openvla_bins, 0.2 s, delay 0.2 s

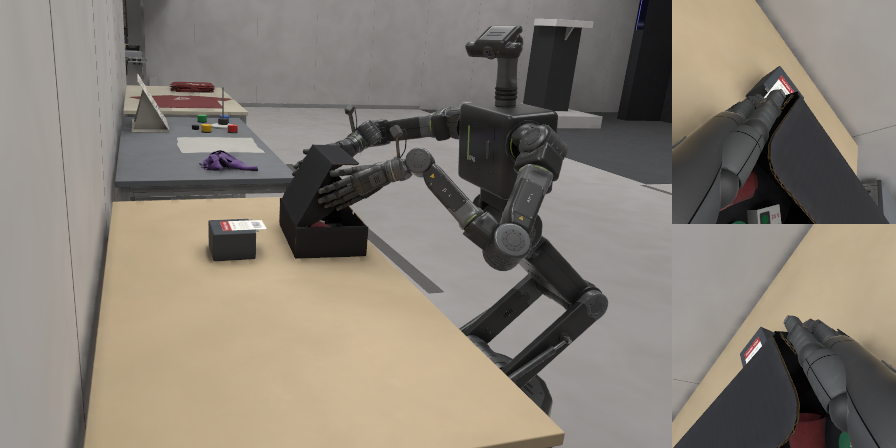R -30 -177 1791, -15 46 -88, -92 27 29, 30, tips 54 105 74, 26 143 97, 7 156 99, -19 145 97, -41 121 87. L 13 -131 1662, -67 -10 73, 65 -55 52, 30, tips 56 -105 73, 27 -145 95, 3 -153 102, -18 -143 100, -39 -122 87. Base. Camera 594, 5 -95 -31

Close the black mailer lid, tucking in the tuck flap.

135 138 139 147 117 132 78 130 127 128 128 129 128 127 127 129 128 127 129 128 128 128 137 141 131 107 139 127 72 128 128 128 128 128 128 129 128 129 128 127 126 128 128 128 128 128 128
